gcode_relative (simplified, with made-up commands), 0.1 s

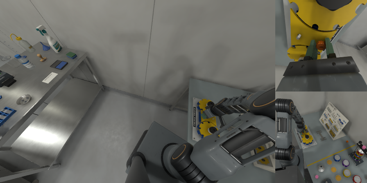R 438 -106 928, 0 0 -100, -76 65 0, 26. Base. Camera -3 204 1600, 43 28 -86, 55 -84 0

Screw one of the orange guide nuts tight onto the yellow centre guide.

G91 G1 X0.0 Y0.0 Z0.0 A0.0 B-0.1 C-13.0 S36.3
